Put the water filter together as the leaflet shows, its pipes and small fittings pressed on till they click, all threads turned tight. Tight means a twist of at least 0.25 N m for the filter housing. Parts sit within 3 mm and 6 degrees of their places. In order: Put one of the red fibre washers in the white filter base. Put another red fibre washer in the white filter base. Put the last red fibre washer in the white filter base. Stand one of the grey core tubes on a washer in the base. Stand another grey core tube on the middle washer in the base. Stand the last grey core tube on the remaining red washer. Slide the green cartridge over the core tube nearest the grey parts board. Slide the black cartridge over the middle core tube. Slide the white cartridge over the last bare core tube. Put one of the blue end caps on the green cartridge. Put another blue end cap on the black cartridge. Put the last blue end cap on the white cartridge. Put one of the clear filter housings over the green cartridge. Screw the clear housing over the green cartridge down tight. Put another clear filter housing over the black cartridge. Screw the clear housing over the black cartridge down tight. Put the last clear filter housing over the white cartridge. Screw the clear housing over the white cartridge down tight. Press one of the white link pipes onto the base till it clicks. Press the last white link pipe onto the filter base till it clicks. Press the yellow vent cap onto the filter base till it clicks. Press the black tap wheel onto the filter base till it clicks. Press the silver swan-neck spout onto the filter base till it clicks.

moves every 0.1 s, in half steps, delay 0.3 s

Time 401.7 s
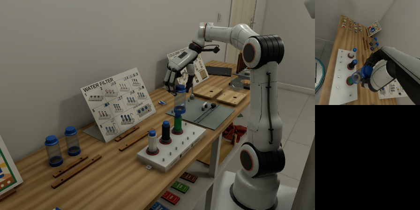C526 R526616531500600499408500461048t521532676i533602677m508601677r485561579l469560573e582550451

hold
R500498497
R499500496
hold
R500498497
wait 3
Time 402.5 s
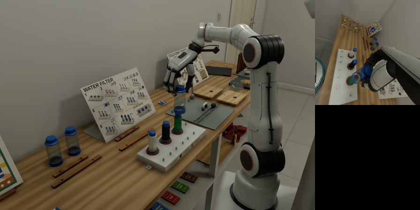C526 R526616531500600500408500461048t521532676i533602677m508601677r485561579l469560573e582550451

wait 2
R494512499
R489528499
R490546500
R494556499
R499562498
R500558497
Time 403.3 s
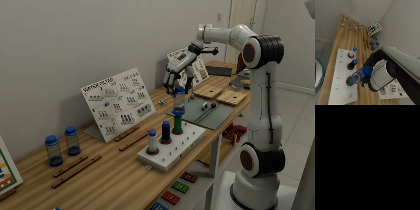C526 R524619531500600499408500461048t521532676i533602677m508601677r485561579l469560573e581550451

R502552499
R502542499
R502530499
R500520497
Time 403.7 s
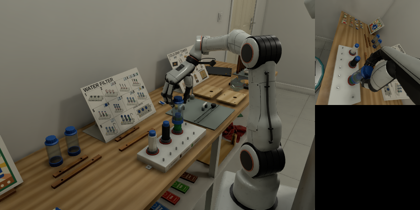C526 R524633531501600499408500461048t521532676i533602677m508601677r485561579l469560573e581550453

R500510497
hold
hold
R502498499
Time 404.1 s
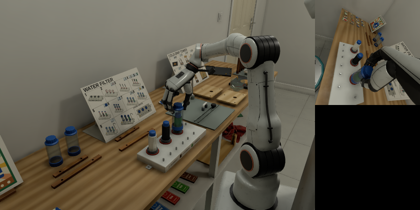C526 R524640531500600499408500461048t521532676i533602677m508601677r485561579l469560573e580551454

R502502499
R500506500
R500506500
R500506497
R500506497
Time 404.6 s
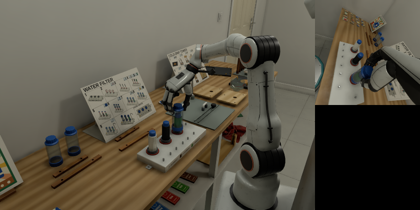C526 R524641531500600500408500461048t521532676i533602677m508601677r485561579l469560573e580551455

R500506500
R499498498
hold
hold
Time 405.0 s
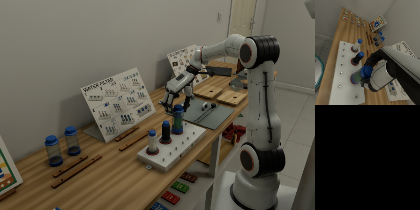C526 R524643531500600500408500461048t521532676i534601677m508600677r485561579l469560573e580551455

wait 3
R499498498500506500500
R500500500500518500500
R500500500501530502500
R499500498501534502500
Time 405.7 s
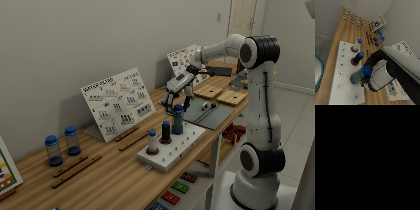C526 R524643531500600500408500462048t521532676i534601677m508600677r485561579l469560573e580551455

R500500500502534499500
R500498500502536499500
R500500500501536502500
R500500500501534502500
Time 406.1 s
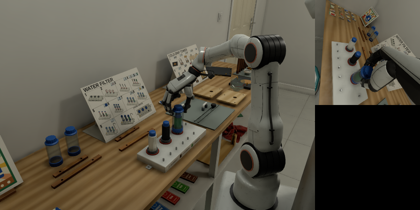C526 R524643531500600499402500483048t521532676i534601677m508600677r485561579l469560573e582549449

R500500500503534500500
R499500498503534500500
R500498500502534499500
R500500500502534499500
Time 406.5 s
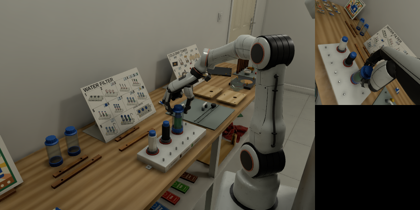C526 R524643531500600499400500509048t521532676i534601677m508600677r485561579l469560573e584548441

R500500500503534500500
R500500500501532502500
R500500500500532500500
R500500500502534499500
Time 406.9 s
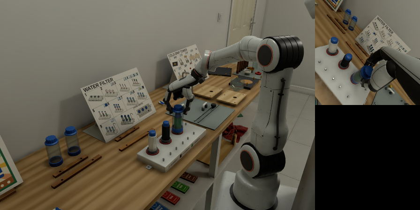C526 R524643531500600499406500535048t521532676i534601677m508600677r485561579l469560573e586547433

R499500498503528500500
R499500498503516500500
R500500500
hold
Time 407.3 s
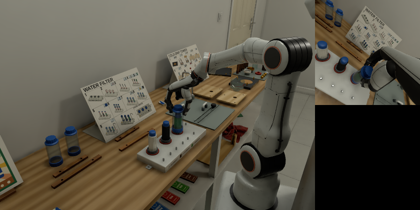C526 R524643531500600499418500557048t521532676i534601677m508600677r485561579l469560573e588547427

hold
Rt501516497i499493499m500493498
Rt500503500i500499500m500499500
Rt500499500i500501500m500501500
Rt500499500i500501500m500501500
Rt500499500i500502500m500502500
Rt500498500i500503500m500503500
Rt500493500i500508500m500507500r500498503l501498503
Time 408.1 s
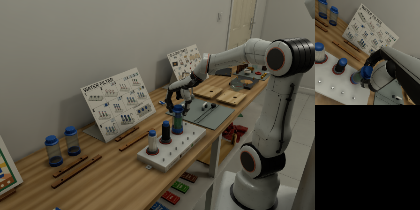C526 R524643531500600500421500561052t520529676i534603678m508602678r485561579l469560573e589547424

Rt501493500i500506500r500499505l500498504
Rt501495500m501505500r501495507l501497508
Rt501499500r500498508l500499505
R489498499498500497500r500500505l500501504
R462498494490500487500r500501505l500500502
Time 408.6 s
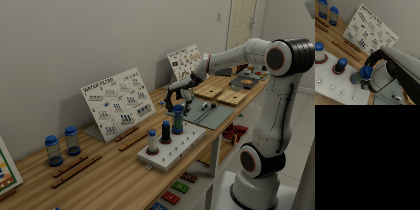C526 R524643531500600500421500561064t520524676i534609678m508608678r486559582l469558575e589547425

R439500494485500481500r500500503l501500502
R434506500483498478500r500500503
R441508512483498478500r500500502l501499502
R452510530484500479500t499506500
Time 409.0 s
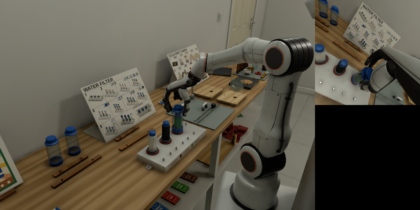C526 R521643530504600497421505561067t521522676i534610678m509610678r486558590l469558581e588547427

R465508543488500484500t497507499
R484504551493498491500t496507499l500499501
R502502552t494505499
R522502548501498502500t492501500
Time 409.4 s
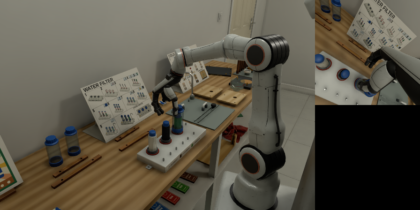C526 R508645533522596483424528559069t525520677i534610678m509610678r486557593l470556584e576549447

R538502539t492497500
R550500525t494494501
R555500508t495491501
R554500488t498489501
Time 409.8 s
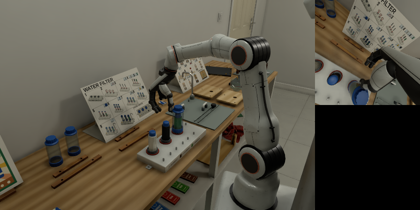C526 R508646542525595480425532558059t523530676i534610678m509610678r486557594l469555584e573552454

R546500472t501489501
R534498459t504491501
R519498450t506493501
R501498446t507496501
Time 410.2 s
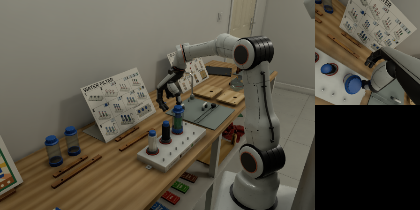C526 R519646544524595481424531557063t515526676i534610678m509610678r486557594l469555584e577550451

R484498449t507499500
R467498460t506502500
R456500473t505504500
R453500491t503506500
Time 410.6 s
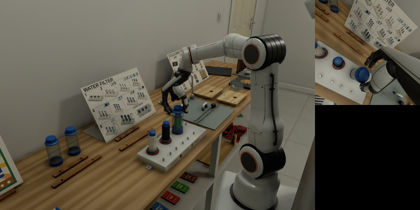C526 R523646536524595482424530557072t517517677i534610678m509610678r486557594l469555584e580548444

R453500508t501507500
R457500523t499507499
R470500536t498507499
R484500548t496507499
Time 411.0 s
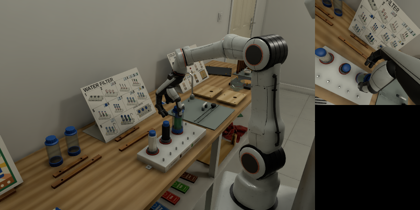C526 R514646530525595482424531558072t524517677i534610678m509610678r486557594l469555584e579548443

R504500550t495504500
R522500548t492502500
R538502539t492498500
R550500525t494495500
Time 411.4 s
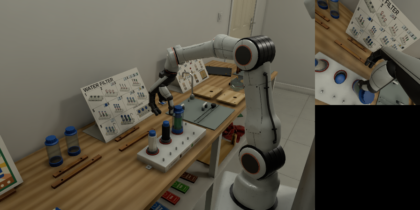C526 R507646538525595481425531558063t528526676i534610678m509610678r486557594l469555584e573551452

R553500507t495492501
R554500488t497490501
R548500470t500489501
R537500456t503490501
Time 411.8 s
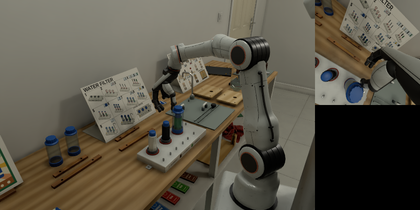C526 R512646545525595481424531557057t520532675i534610678m509610678r486557594l469555584e573552455

R521498448t506491501
R501498446t508495501
R484498449t507499500
R468498459t507502500
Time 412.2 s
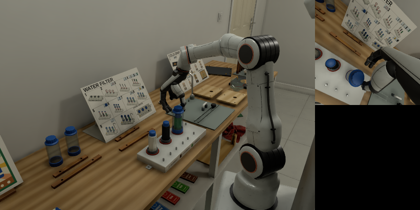C526 R522647541524595481424530557067t514522676i534610678m509610678r486557594l469555584e578549449

R458500472t505504500
R451500490t503506500
R452500507t501507500
R460500523
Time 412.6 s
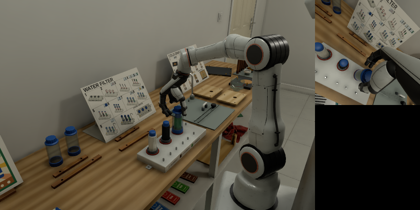C526 R520647531524595482424530557073t522516677i534610678m509610678r486557594l469555584e580548442

R471500538t498506499
R485500547t496506499
R504500550t494505499
R522500548t492502500
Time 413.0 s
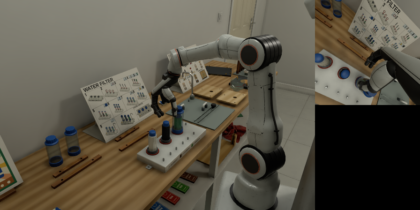C526 R509647532525595481424531558069t526520677i534610678m509610678r486557594l469555584e576549446

R530500535t492498500
R521500517t494495500
R511500504t495493500
Rt497492501
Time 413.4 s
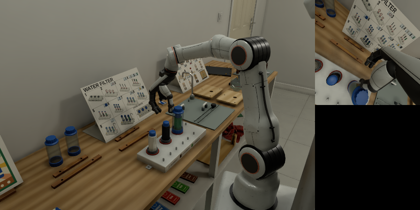C526 R509647543525595481425531558059t523530676i534610678m509610678r486557594l469555584e573552455

Rt498491501
Rt499490501
Rt500489501
R516498498t501489501
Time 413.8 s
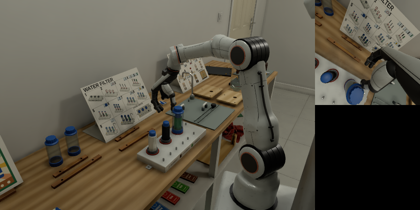C526 R510647545524595481424531558060t519529676i534610678m509610678r486557594l469555584e573552455

R534498501t502488501
R552500498t502487501
R555500483t504486501
R546498467t505487501
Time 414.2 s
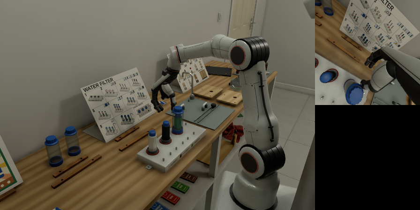C526 R511647545525595481424531557061t518528676i534610678m509610678r486557594l469555584e573552455

R533498454t507491500
R517496447t507495500
R500498444t506500500
R482498451t504504500
